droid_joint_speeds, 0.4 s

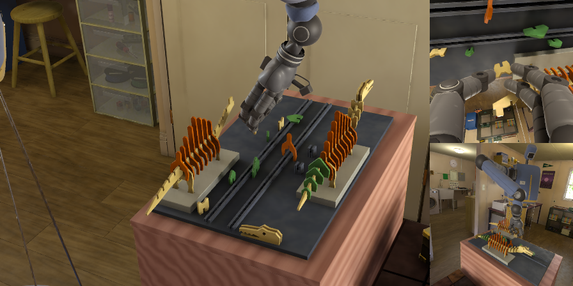R joints 98 34 -125 90 -62 32 -74, 724 -209 108, -38 21 -90, -75 -64 16, 18, tips 0 -20 176, 15 24 178, -15 15 176. Torso joints 840. Base. Camera 284 -1552 927, 20 82 -53, 96 -27 -5

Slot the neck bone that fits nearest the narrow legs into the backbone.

[0.27, -0.24, -0.19, 0.19, -0.24, 0.06, -0.76, 0.98, 0.000, 0.000, 0.000, 0.000, 0.000, 0.000, 0.000, 0.000, 0.000, -0.001, 0.000, 0.000, 0.000]
